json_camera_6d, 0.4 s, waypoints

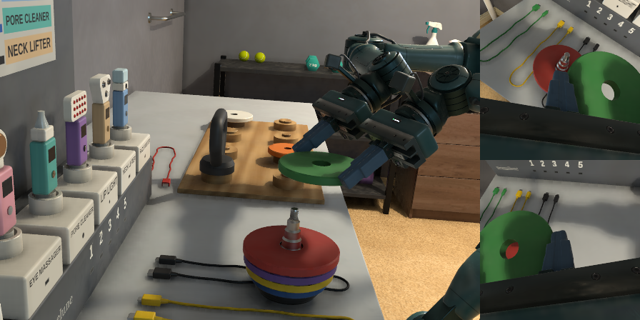R 105 -20 928, -77 63 -11, -37 -30 88, 0. L 160 27 794, -77 63 -11, -37 -30 88, 0. Base. Camera 434, 6 -95 -30
{"right": {"position": [0.105, -0.020, 0.928], "rotation": [-0.523, -0.711, -0.470, -0.374, -0.304, 0.876], "gripper": 0.000}, "left": {"position": [0.160, 0.027, 0.794], "rotation": [-0.523, -0.714, -0.466, -0.372, -0.300, 0.878], "gripper": 0.000}, "base": [0.000, 0.000, 0.000]}

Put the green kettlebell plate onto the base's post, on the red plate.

{"right": {"position": [0.116, -0.021, 0.913], "rotation": [-0.514, -0.717, -0.470, -0.413, -0.273, 0.869], "gripper": 0.000}, "left": {"position": [0.158, 0.014, 0.809], "rotation": [-0.513, -0.723, -0.463, -0.332, -0.330, 0.884], "gripper": 0.000}, "base": [0.001, 0.001, 0.086]}
